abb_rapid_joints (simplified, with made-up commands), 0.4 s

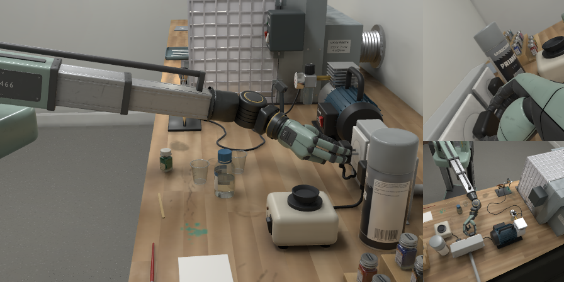R joints -33 78 134 165 -76 -45 165, 844 365 971, 83 41 -38, 44 -90 -1, 34, tips 16 20 124, 24 69 125, 7 69 126, -10 43 55. Torso joints 667. Camera 1004 -724 1442, -37 85 -39, 92 40 -1
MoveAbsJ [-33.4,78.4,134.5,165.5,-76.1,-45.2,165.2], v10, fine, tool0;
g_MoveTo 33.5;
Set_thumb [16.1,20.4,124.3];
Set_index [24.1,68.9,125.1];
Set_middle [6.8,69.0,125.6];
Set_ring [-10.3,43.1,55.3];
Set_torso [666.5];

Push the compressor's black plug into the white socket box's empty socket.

MoveAbsJ [-33.3,78.5,140.3,171.2,-76.0,-45.1,165.1], v60, fine, tool0;
g_MoveTo 18.6;
Set_thumb [18.8,54.6,112.7];
Set_index [21.9,52.0,120.0];
Set_middle [5.8,50.2,118.0];
Set_ring [-10.3,42.7,55.7];
